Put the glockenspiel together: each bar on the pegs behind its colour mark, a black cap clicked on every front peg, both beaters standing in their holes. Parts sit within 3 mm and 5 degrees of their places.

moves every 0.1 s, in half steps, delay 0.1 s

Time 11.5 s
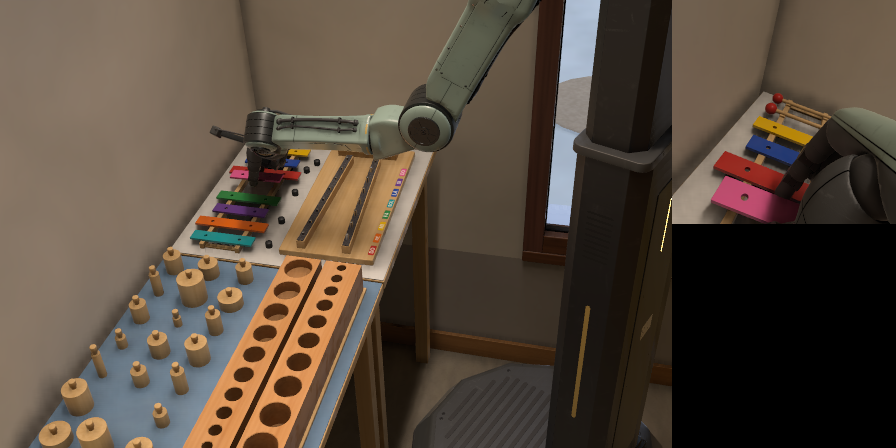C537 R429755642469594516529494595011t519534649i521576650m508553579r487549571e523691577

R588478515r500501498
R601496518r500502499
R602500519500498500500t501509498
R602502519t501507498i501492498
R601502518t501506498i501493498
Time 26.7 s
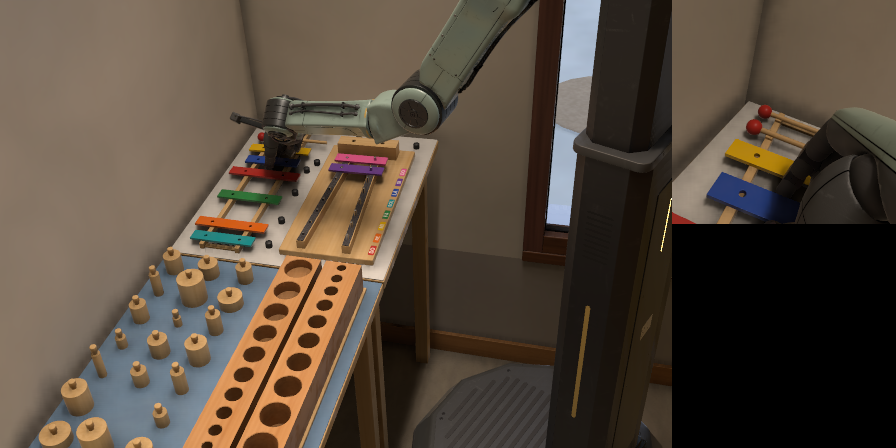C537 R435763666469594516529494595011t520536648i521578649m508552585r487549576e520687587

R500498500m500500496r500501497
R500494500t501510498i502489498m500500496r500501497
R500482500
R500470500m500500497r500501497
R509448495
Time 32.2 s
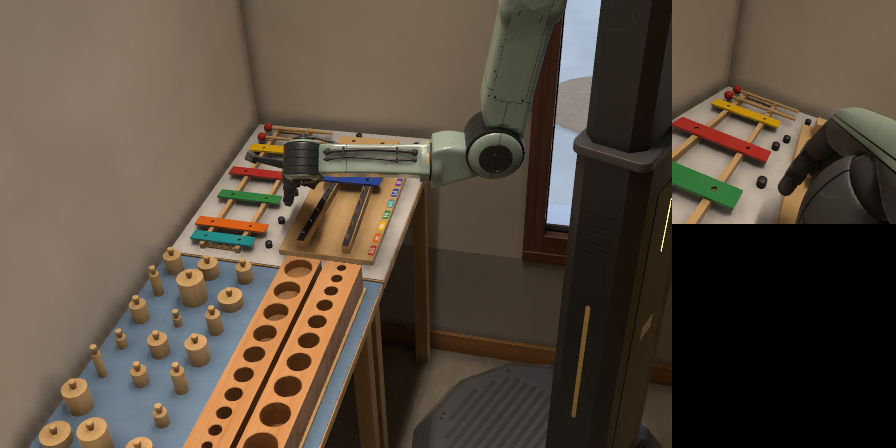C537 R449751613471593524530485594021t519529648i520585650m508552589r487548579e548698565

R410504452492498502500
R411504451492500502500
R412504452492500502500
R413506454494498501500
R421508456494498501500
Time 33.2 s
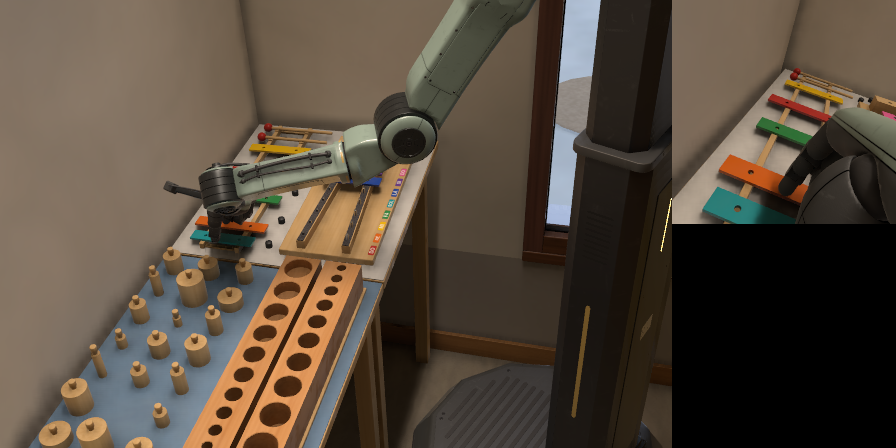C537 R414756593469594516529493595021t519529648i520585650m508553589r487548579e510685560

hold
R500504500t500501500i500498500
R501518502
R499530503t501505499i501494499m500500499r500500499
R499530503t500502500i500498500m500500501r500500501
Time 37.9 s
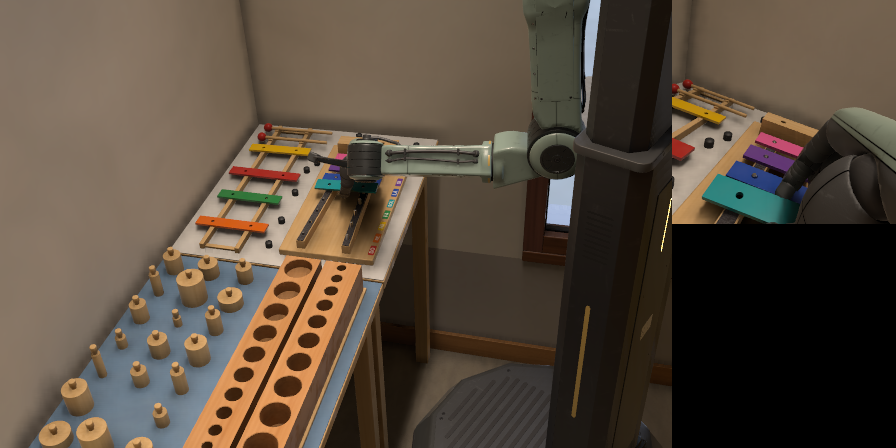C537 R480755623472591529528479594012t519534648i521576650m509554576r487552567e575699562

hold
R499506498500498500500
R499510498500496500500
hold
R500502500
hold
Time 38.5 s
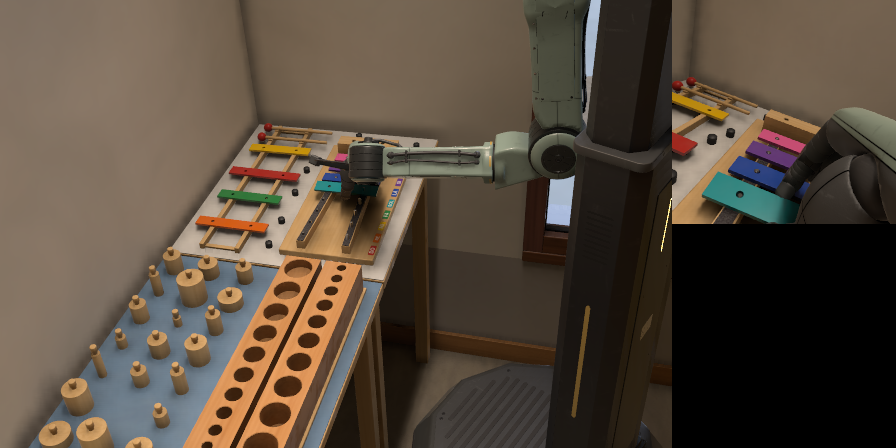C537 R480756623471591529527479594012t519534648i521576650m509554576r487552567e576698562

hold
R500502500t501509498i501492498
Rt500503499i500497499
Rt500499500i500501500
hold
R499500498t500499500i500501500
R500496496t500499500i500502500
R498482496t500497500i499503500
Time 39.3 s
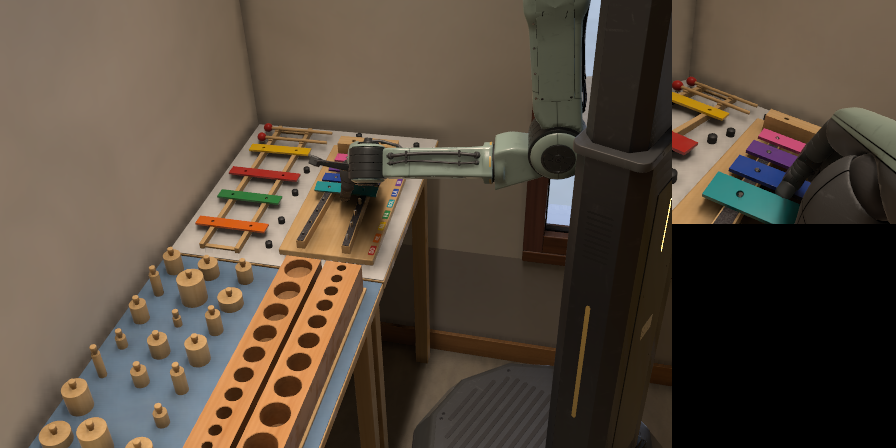C537 R480756623471591529527479594014t519533648i521577650m509554576r487552567e576698562

R493470499t500497500i499504500
R464468506498500501500m500499502r500499502
R432474510494502501500t500498500m500499506r500498506
R409488513491502500500i500502500m499500507r500499506
R399502515491500500500m499500507r500499507
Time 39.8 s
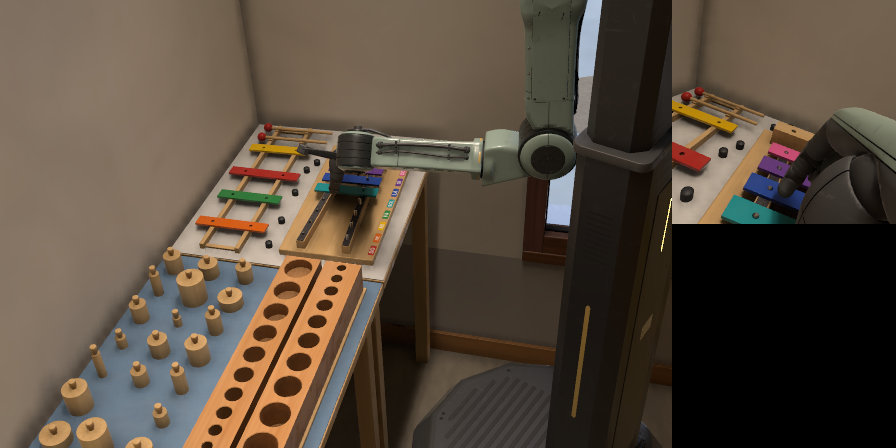C537 R472750623471592527527481594019t519530648i520583650m509553579r487551570e569699563

R399506515492500502500m500500503r500499506
R399506515492502502500m500500503r500498505
R400504514492502502500m500500503
R398506513492502502500
R400508514492502502500m500500503r500500501
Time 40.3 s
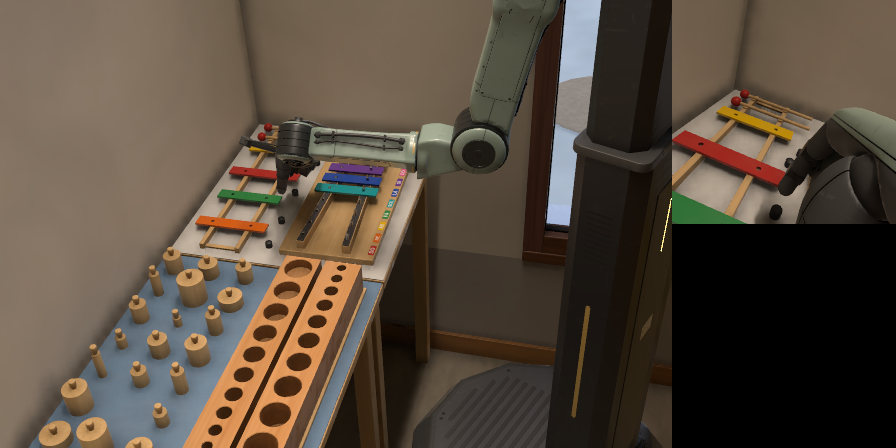C537 R444751627470593520529489595021t519529648i520584650m508553586r487549579e540697569

R409508513492500502500
R443516508m500500502
R476524502498500501500
R495518498
hold
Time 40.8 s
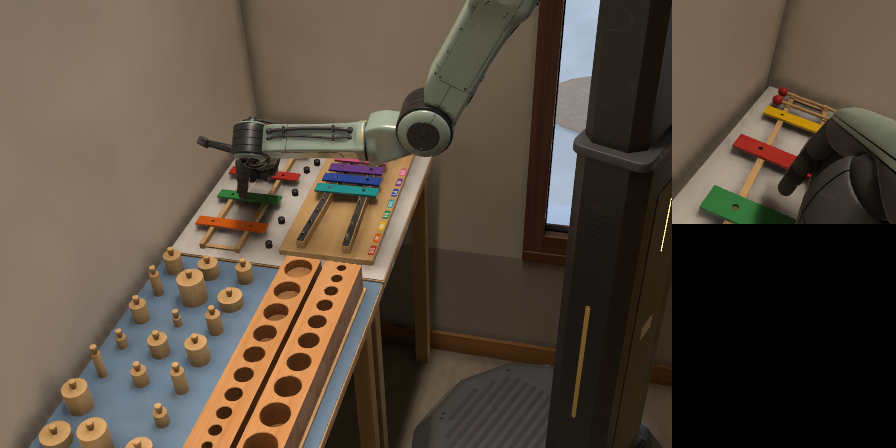C537 R424756629470594516530494595021t519529648i520584650m508552589r487549580e520690573

hold
R503508505
R506514511
R504518507t501503500i500496500m500500499r500500499
R501522502t500500501i499500500m500500501r500499500
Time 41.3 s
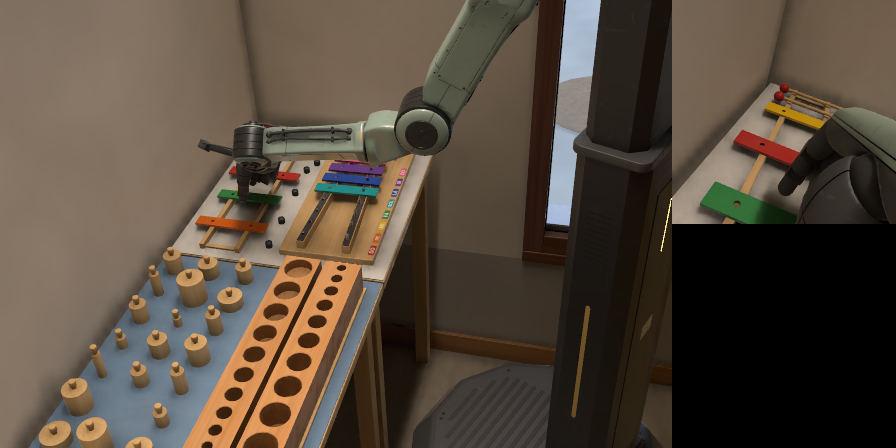C537 R425758630469594516530494595021t519529648i520584650m508552589r487549580e519690573

R500522500t500499500r500500501
R500520500t500504499i500496499m500500499r500500499
R500512500t500501500i500499500m499500500r500501500
Rt500501500i500499500
Rt501505499i501495499m500500499r500500499
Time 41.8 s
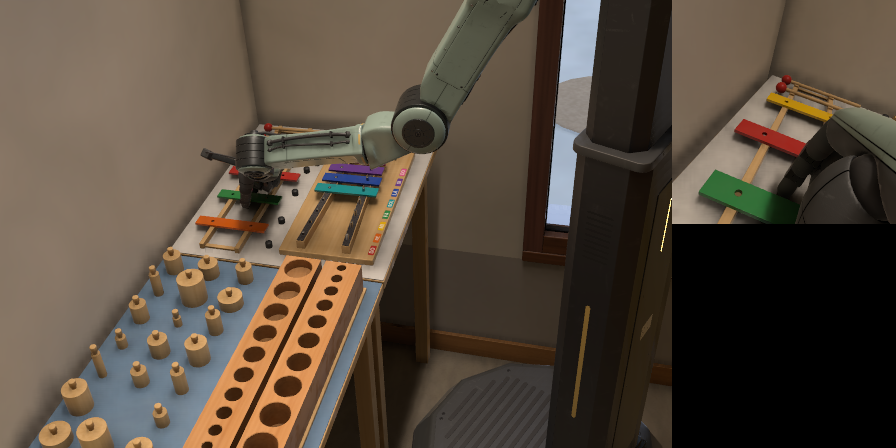C537 R425763630469594516530494595016t520531648i520581649m508552589r487548579e518689574

Rt501511498i501490498m501500496r500500496
Rt500499501i500501501m500500501r500500501
Rt499497501i499503501m500500502r500500502
Rt500502500i500497500m500500501r500500501
Rt501511497i502489497m500500496r500500496
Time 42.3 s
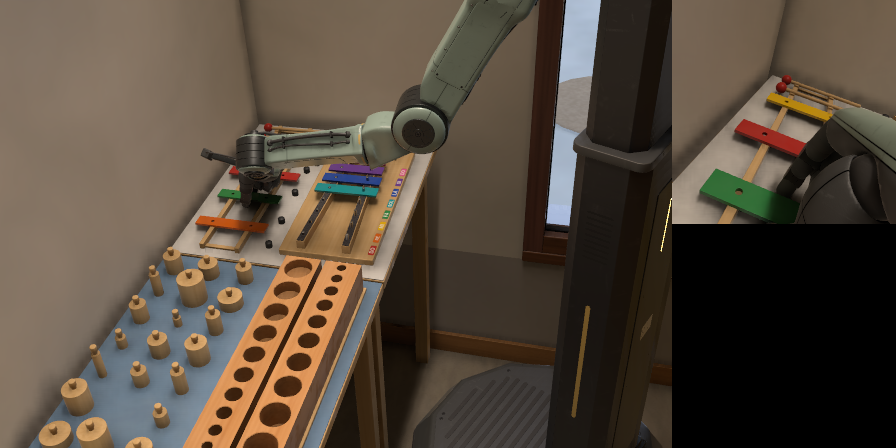C537 R425763630469594516530494595015t520533648i520581650m508552589r487549579e518689574

Rt501513497i502487497r500500496
Rm500500496r500500496
R500498500m500500496r500500497
R500496500m500500496r500500497
R500492500m500500496r500501497
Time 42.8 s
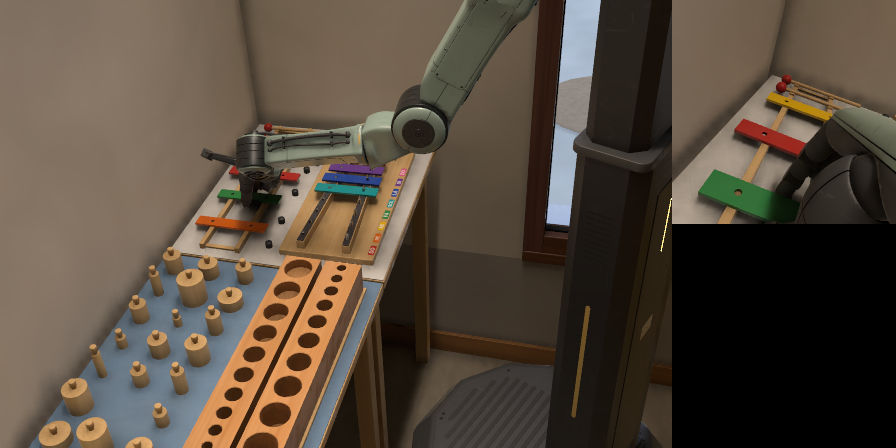C537 R425763630469594516530494595010t520535648i521577649m508552583r487549574e518689574

R500482500m500500496r500501497
R502470499
R510448497m500501497r500501497
R523432492503500501500
R549448482504500500500
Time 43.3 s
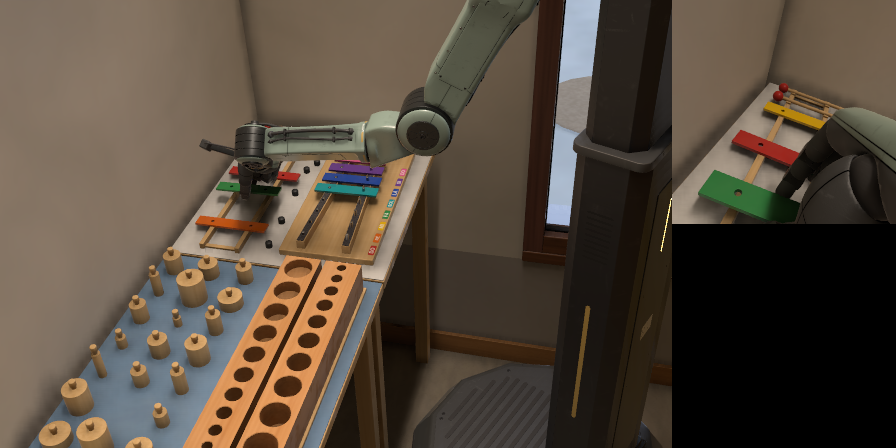C537 R426756630469594516530494595011t520535648i521577649m508552578r487550570e521690573

R576474472508500498500m500501499r500501499
R590492469508498498500
R592500468508498498500
R592502468510500497500
R592504468509500495500
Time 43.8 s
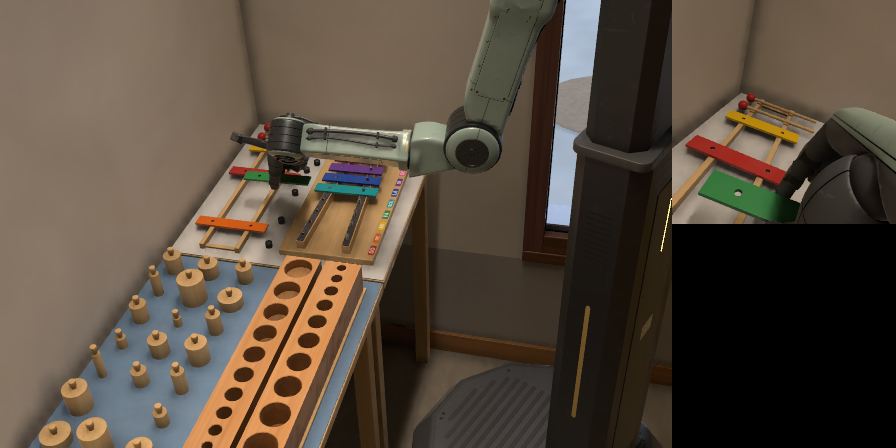C537 R445748623470593521529488595011t520535648i521577649m508554576r487551568e543697568

R591504466507500496500
R591504466508500498500
R587506471508500498500
R579510473508500498500
R549518482
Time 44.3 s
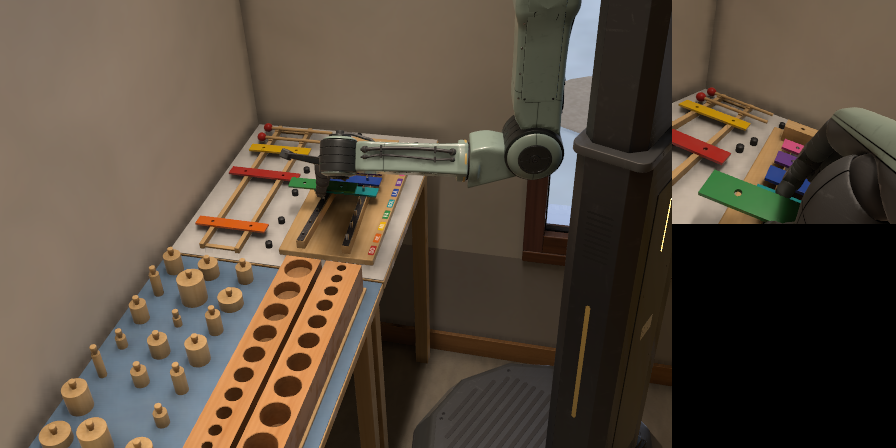C537 R470749615472592528528480594011t520535648i521577649m508554576r487551568e567699564

R521524493
R504518498
hold
hold
Rt502511498
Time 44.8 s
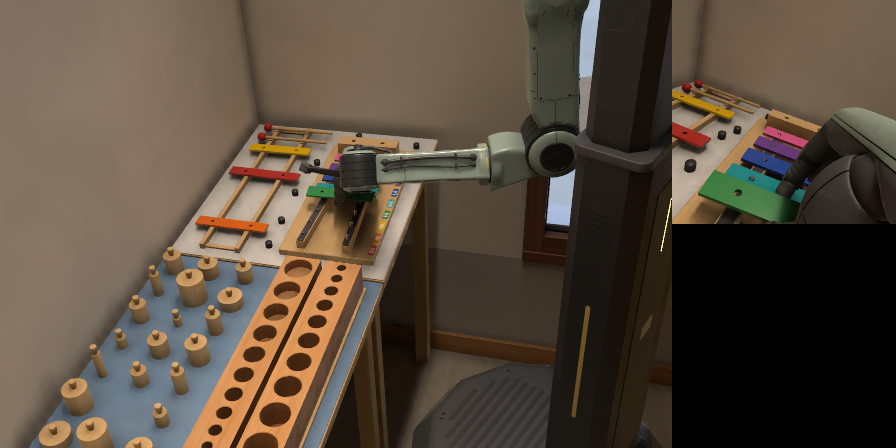C537 R477753612472591530528478593011t519535648i521577649m508554576r487551568e574699564

hold
R501500502
R501502502498502501500
R501504502
R501506502
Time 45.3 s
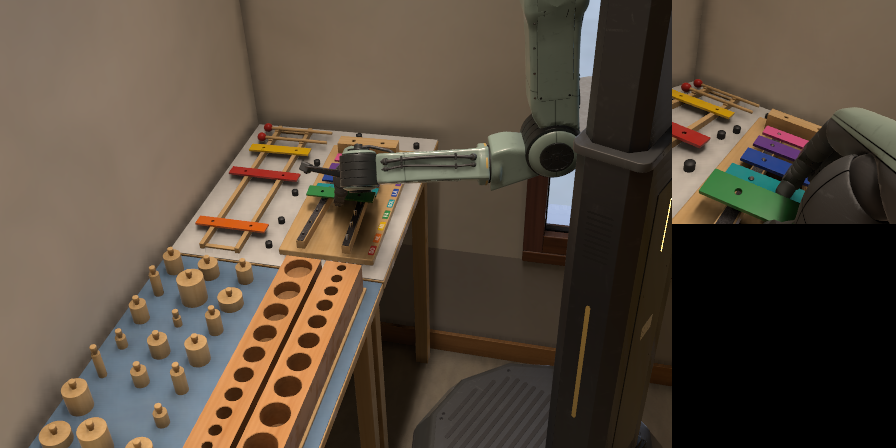C537 R477753613472591530529478593011t520536648i521578650m508554576r487551568e574699564

R500508500
R500508500
hold
R500502500
hold
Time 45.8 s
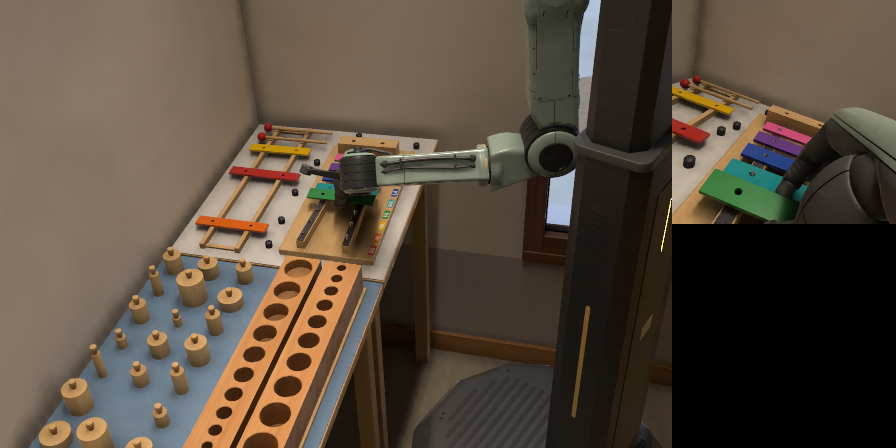C537 R477755613472591530529479593011t520536648i521578650m508554576r487551568e573699564

hold
R500500500500498500500
R500502500
R502506499
R500508500
R500506500
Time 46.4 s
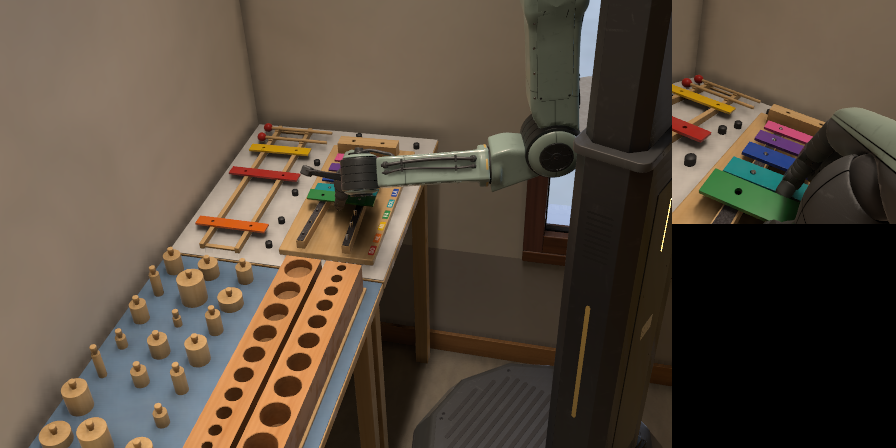C537 R477756613472591529528479594011t520536648i521578650m508554576r487551568e574699564

hold
hold
R500500500
hold
R498500501
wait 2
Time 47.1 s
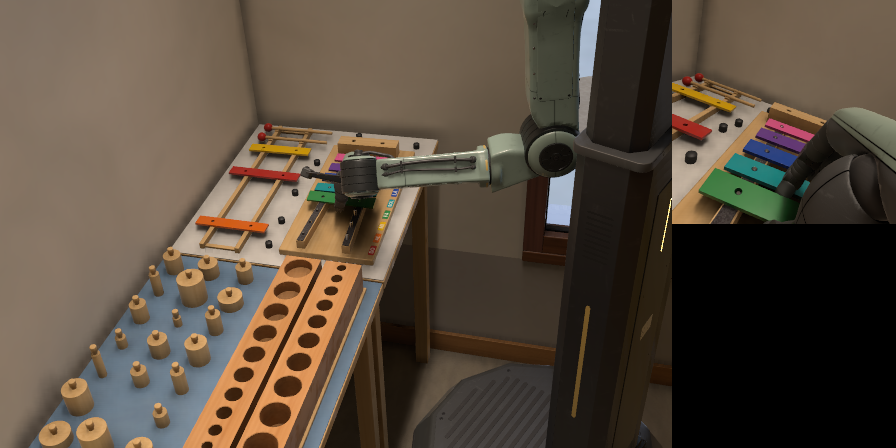C537 R477756613472591529528478594011t520536649i521578649m508554576r487551568e573699564

R499502498
hold
R502500499
R503500501
hold
R501500502
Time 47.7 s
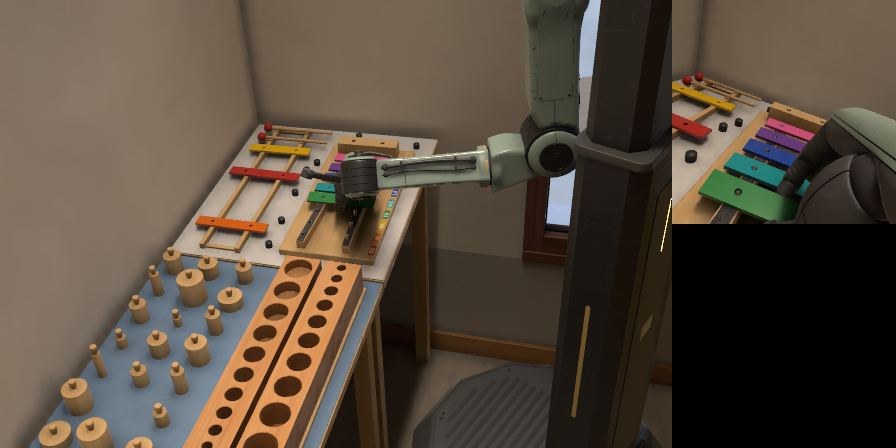C537 R477757613472591529528479594011t520536649i521578650m508554576r487551568e574699564

hold
R500500500
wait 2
R498502501t501506499i500495499
Rt500501500i500500501
R500502500t500499500i500501500
hold
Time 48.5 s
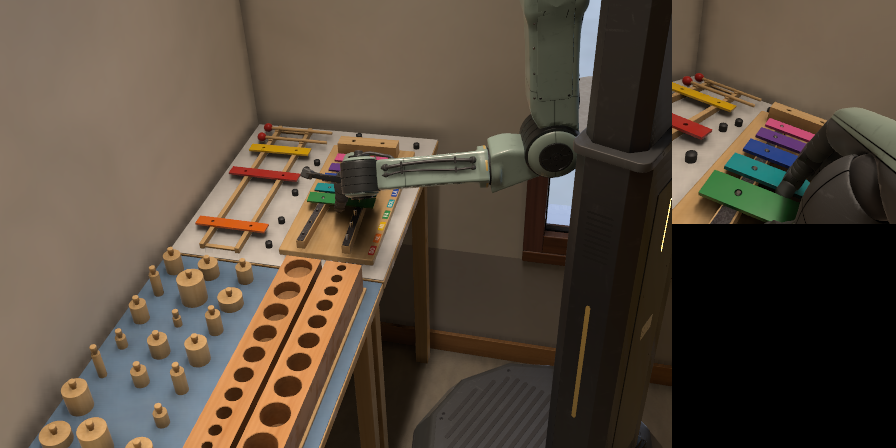C537 R477757613472591530528478594012t520535649i521578650m508554576r487551568e573699564

R500502500t500499500i500502500
R499496498t500499500
R499484498t500495500i499506500
R496472502t500496500i499506500
R483466528t500496500m500499503r500499502
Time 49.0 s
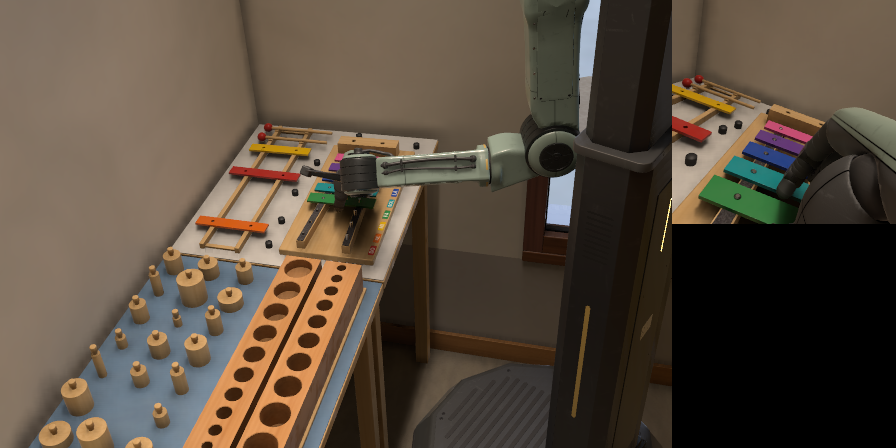C537 R477754612472591529528479594018t519531649i520582650m508554576r487551568e573699564

R468468554496502502500t500498500i500501500m500499507r500498506
R456484574495502503500m500500507r500497508
R450498584496500500500m500500507r500498508
R449504590496500500500m500500503r500499506
R449504590495500503500m500500503
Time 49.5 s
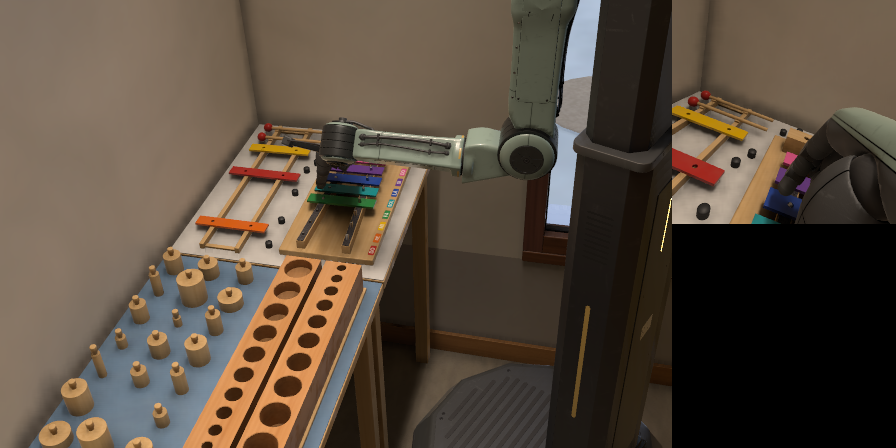C537 R466750630471592526529483594021t519529649i520584650m508553585r487548577e563699564

R451504589495500503500m500500503
R449504590496500500500
R448506588496500500500m500500503
R448506588495500503500
R448504588495500503500
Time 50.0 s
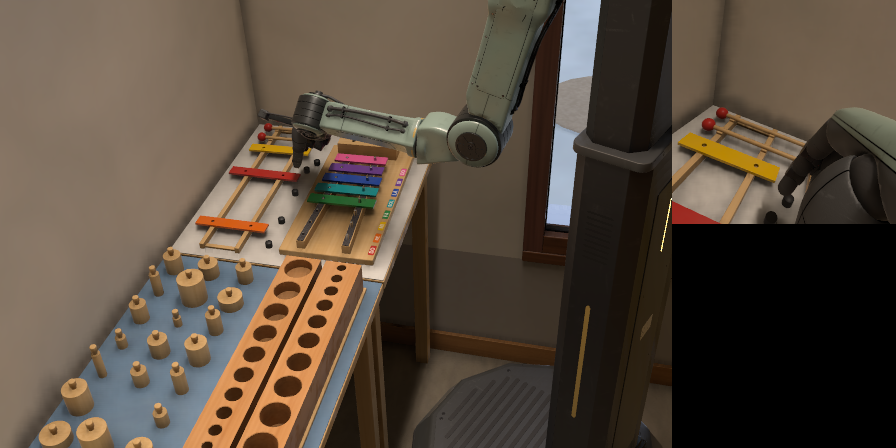C537 R452751654470593520529488595021t519529649i520584650m508553589r487548579e543697573

R450504587495500503500
R451506586494500501500
R455508580496500500500
R471518550
R488526520
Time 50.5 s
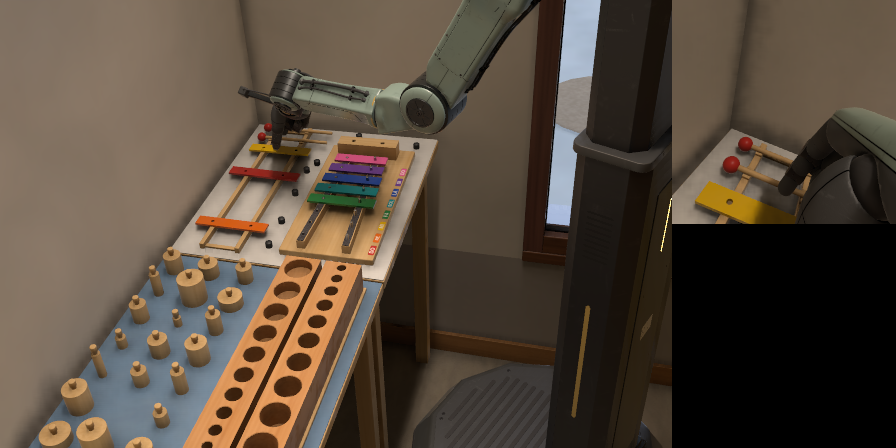C537 R439753676469594515529494596021t519529649i520584650m508553589r487548579e524689589

R497518504
hold
hold
R500508504498498501500t500502500
R501514511t500501500i499500500
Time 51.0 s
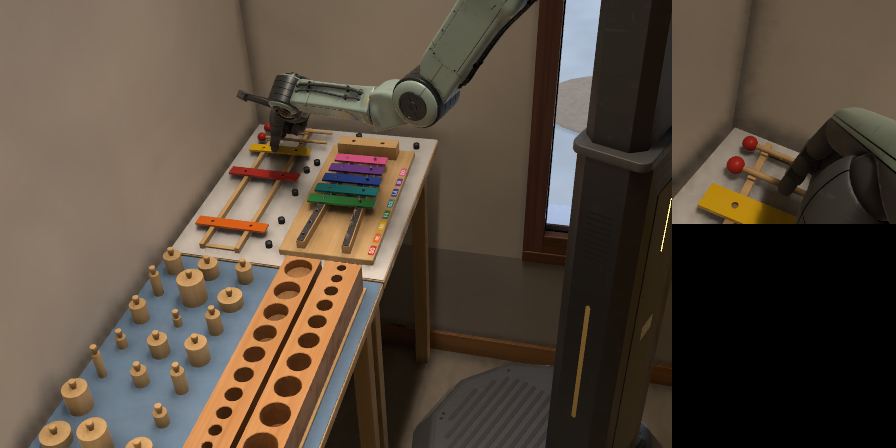C537 R438756678469594516529494596021t519529649i520584650m508553589r487548579e521686592

R502518508t500505499i500496499m500500499
R501522502t500501500i499500500m500500501
R499522498
R500518500t500503500i500498500m499500500
R500512500t501509498i501491498m500500496r500500497
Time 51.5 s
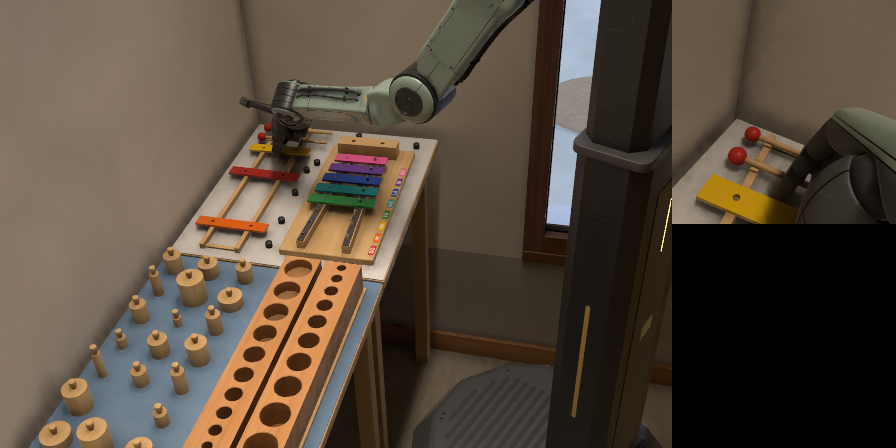C537 R438762679469594515528494596018t519531649i520584650m508552590r487548579e519685594

Rt500499500i500498500m499500500r500500501
Rt500500499i500500501m500500501r500500501
Rt500495501i500502501
Rt500501500i500499500
Rt500499501m500500501
Rt500503500i500495500
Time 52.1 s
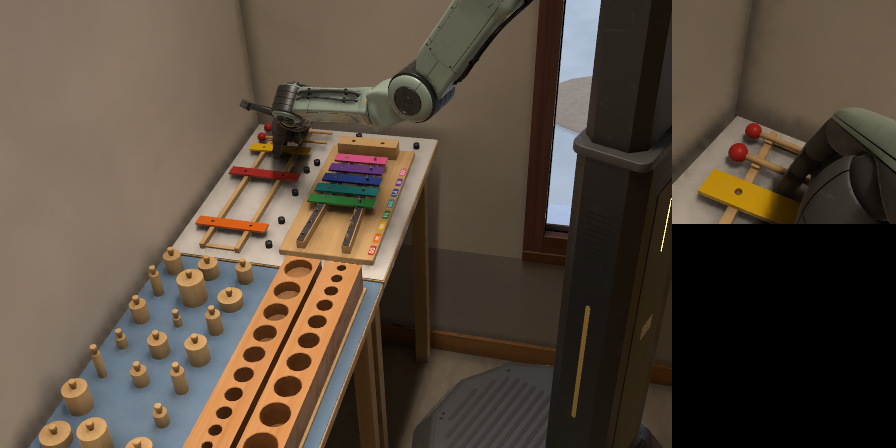C537 R438763679469594515528494596015t520532648i520581650m508552589r487548580e519685594

Rt500504500i500496500
Ri501496500
Rt500503499i500497499m500500499
Rt500507498i501492498m500500497r500501497
Rt501512497i502488497m500500496r500500496
Ri502489497m500500496
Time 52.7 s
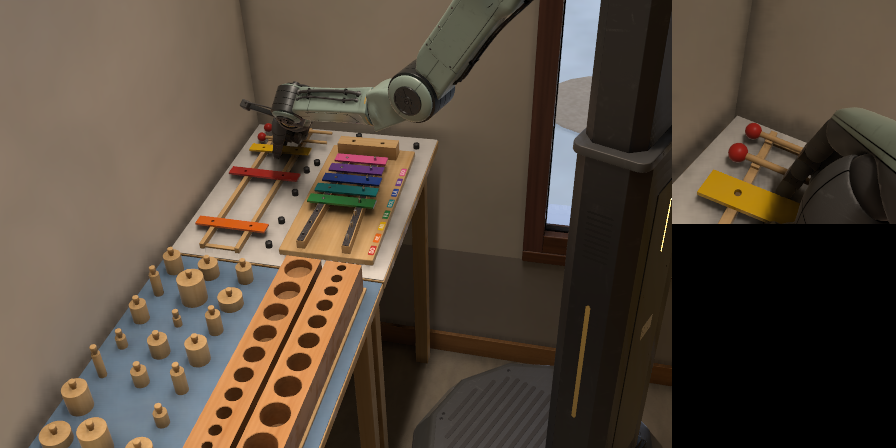C537 R438763679469594515528494596011t520535648i521578650m508552588r487549578e519685594

R500496500t501512497i501489497m500500496r500500497
R500492500t501512497m500500496r500500497
R500480500m500500496r500500497
R502466499m500500496r500501497
R505446488m500500496r500501497
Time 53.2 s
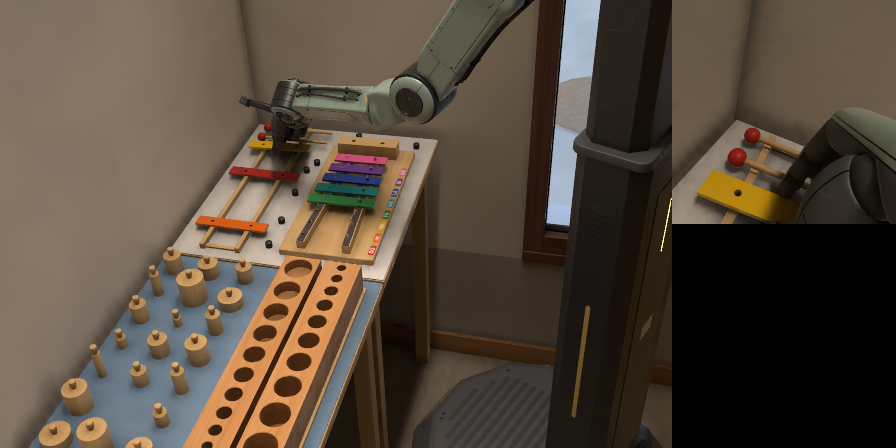C537 R438760679469594515528494596011t520535648i521577650m508552581r487548573e520685594

R512432475502500499500
R525448450504500500500m500501497r500501497
R536474423504500500500
R542494406505500497500
R543500403505500497500m500501499r500502498
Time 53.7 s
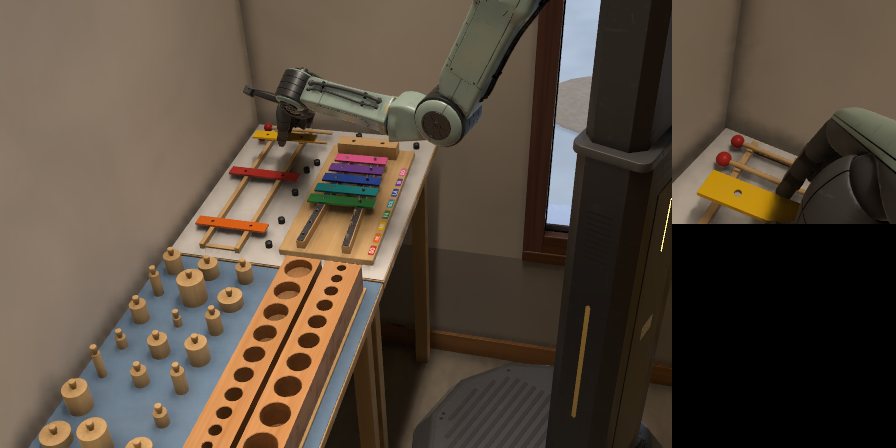C537 R445748666469593518528491596011t520535648i521577650m508553577r487550569e530692584

R544504405506500499500
R544502405506500499500
R544502405505500497500
R542502406505500497500
R541504404504500498500
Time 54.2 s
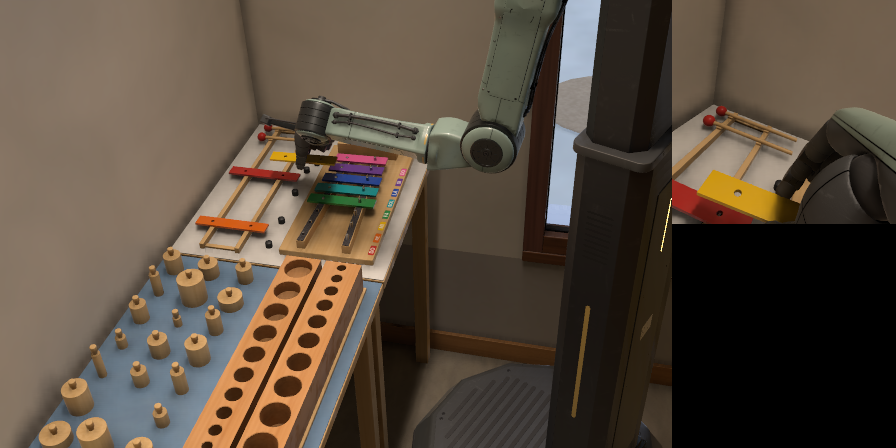C537 R457748640471593523528485595011t520535648i521577650m508554576r487552567e549698570

R543504403504500498500
R544502405506500499500
R544502405506500499500
R543504408504500498500
R539506413504500498500
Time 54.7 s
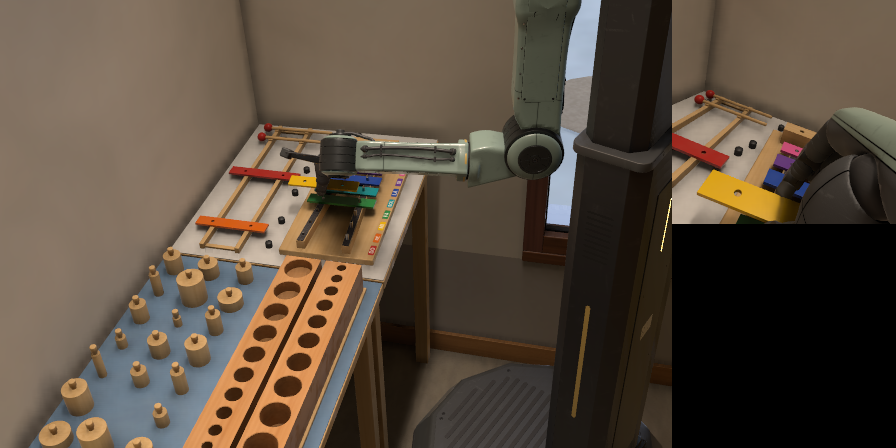C537 R469748614472591529528479594011t520535648i521577650m508554576r487552567e565699564

R527516437
R515526469501500497500
R504522491
R499510498
hold
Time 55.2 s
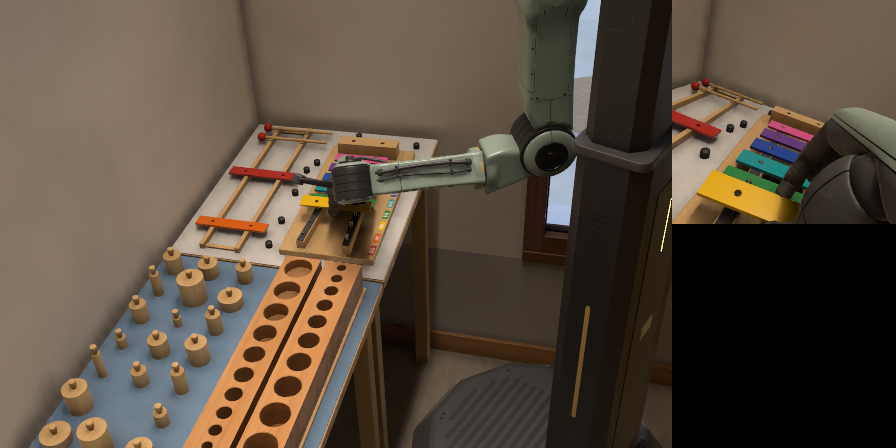C537 R474752603473591531528477593011t520535648i521577650m508554576r487552567e570699565

hold
R499500498496500502500
R499502498
R500504500499500503500
R500506500
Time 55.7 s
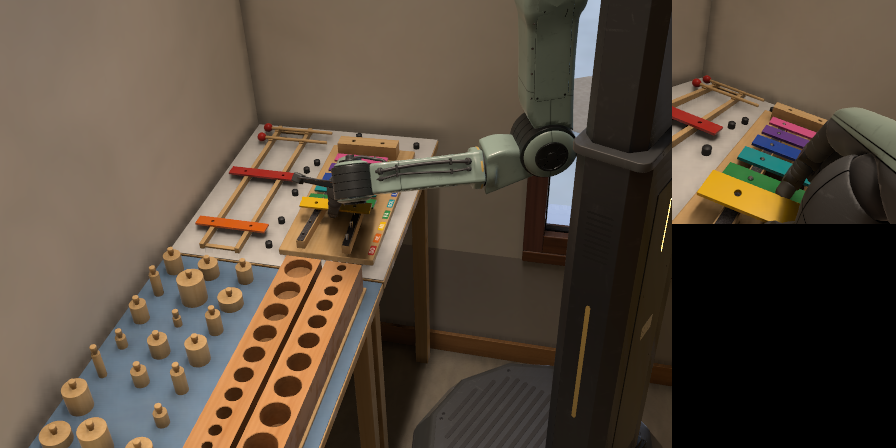C537 R474753603472591529529479593011t520535648i521577650m508554576r487552567e570699565

R500508500
R500508500
hold
hold
R500500500
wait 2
R502502499
R502504499
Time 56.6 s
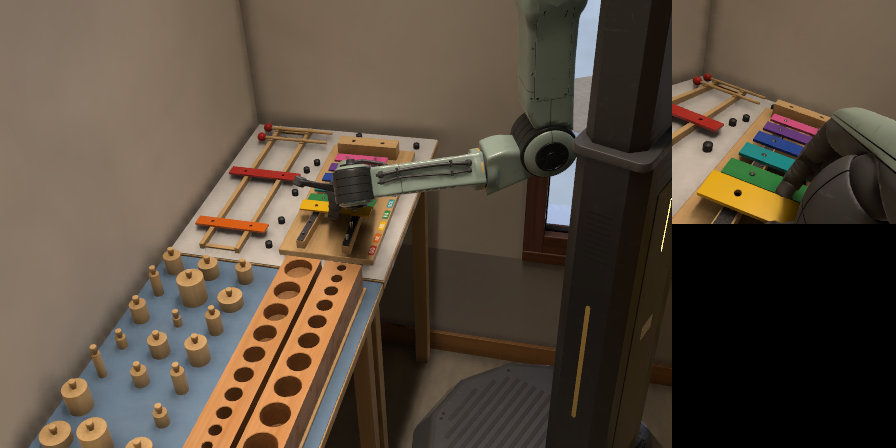C537 R474755603471591529529479593011t520535648i521577650m508554576r487552567e570699565

R500506500
R500508500
R500506500
R500502500
Rt502512497
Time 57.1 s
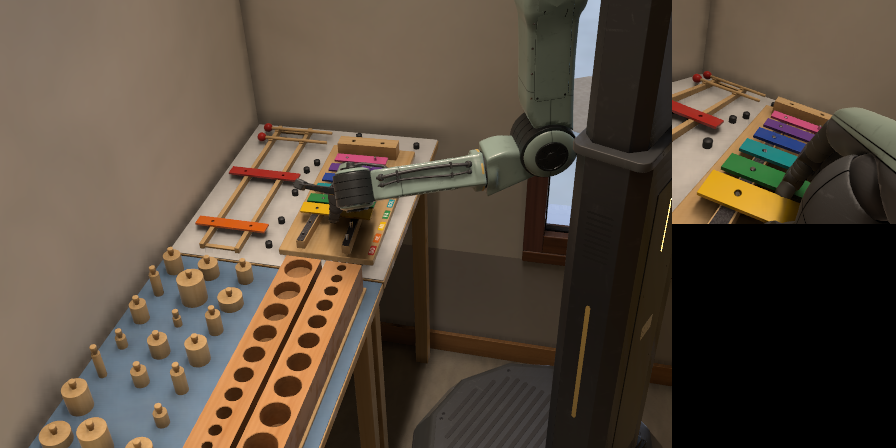C537 R474756603471591529529479593011t520535648i521577650m508554576r487552567e570699565

hold
Rt502509498i501492498
R500502500t500503499i500497499
Rt499500500i500501500
R500502500t500499500
Rt500499500i500501500
R500500500t500499500i500502500
R499496498t500497500i499504500
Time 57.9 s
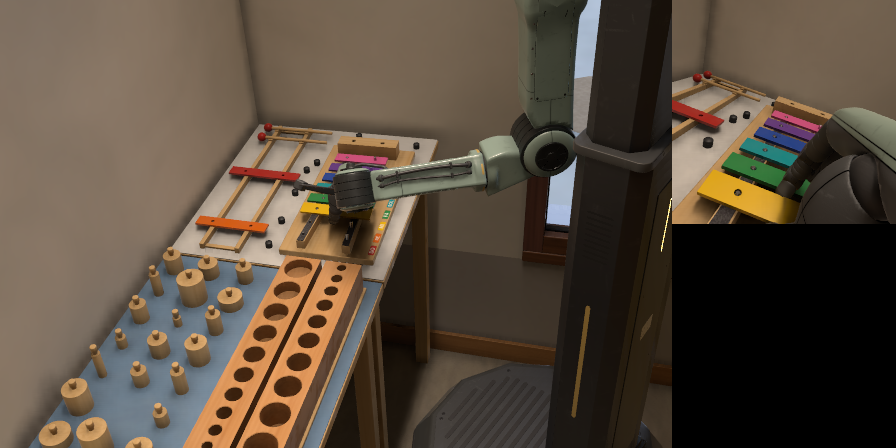C537 R474757603471591530529479593014t520533648i521578649m508554576r487552567e570699565

R499482498t500495500i499507500m500499504r500498504
R495468498i499507500m500498508r500497507
R464468501497502499500i499503500m500498509r500497509
R429474505494502501500m500500508r500499507
R407488505492500502500i500499500m500500506r500499505
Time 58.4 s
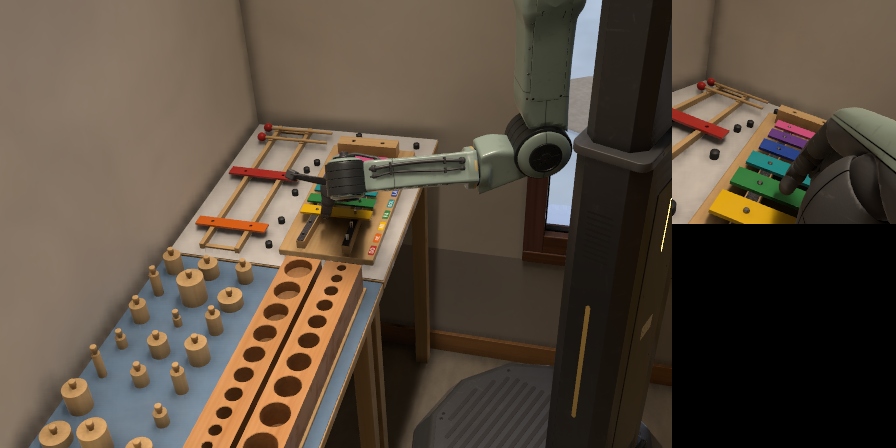C537 R469750603471592528529480594021t519529648i520586650m508552584r487549575e567699565

R398500506492500502500m500500503r500500503
R395504508492500502500m500500502r500500502
R396506507492500502500
R395506505492500502500
R395506505492500502500
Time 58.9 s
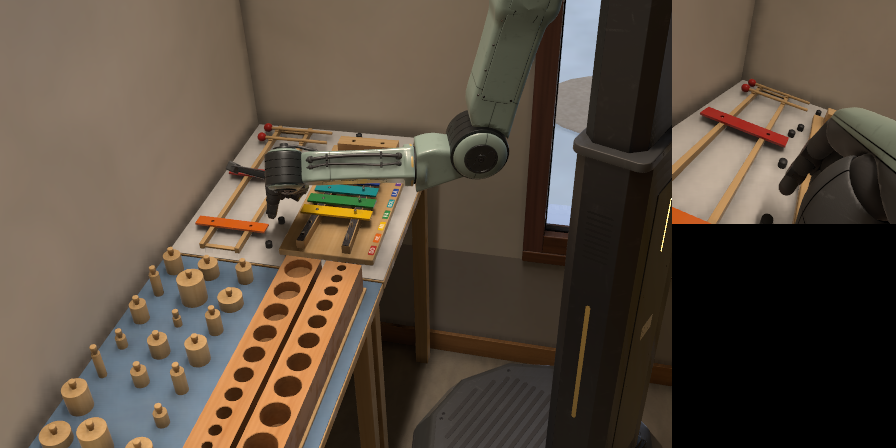C537 R440751604470593521530488595021t519528648i520585650m508552589r487549579e541697564

R398506506492498502500
R409510504492498502500
R440518503
R473524501496500502500
R494518501
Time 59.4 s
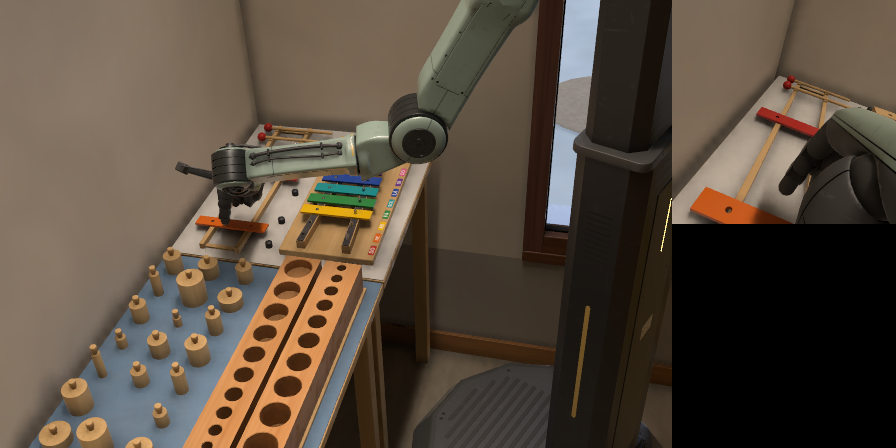C537 R418755605469594516530494595021t519528648i520585650m508552589r487549579e515688565

hold
R502500499
hold
R500502500t500501500
R502506504t500503500i500496500
